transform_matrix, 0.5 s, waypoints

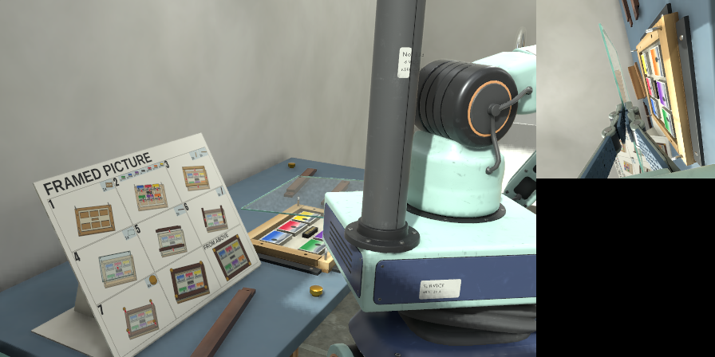R 437 2 114, 59 80 -8, -4 -6 -100, 2. Base. Camera -718 364 516, 95 -13 -29, -13 -99 2
matrix: 0.807 -0.043 0.589 0.437 -0.590 -0.064 0.805 0.002 0.003 -0.997 -0.077 0.114; gripper: 0.002
base: 0.000 0.000 0.000

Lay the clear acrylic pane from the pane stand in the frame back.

matrix: 0.788 -0.015 0.615 0.429 -0.615 -0.023 0.788 0.011 0.002 -1.000 -0.027 0.043; gripper: 0.000
